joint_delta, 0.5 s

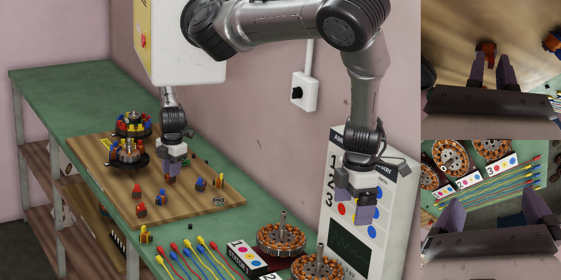R joints -43 121 -12 126 72 -30 56, 301 -447 1135, 0 0 -100, 0 -100 0, 94. L joints 4 60 -93 113 2 -53 -59, 51 303 867, 0 0 -100, 51 -86 0, 22. Torso joints 620. Base. Camera -350 -1648 1893, 24 88 -42, 97 -24 4

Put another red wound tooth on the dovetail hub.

L499496500493499502500478
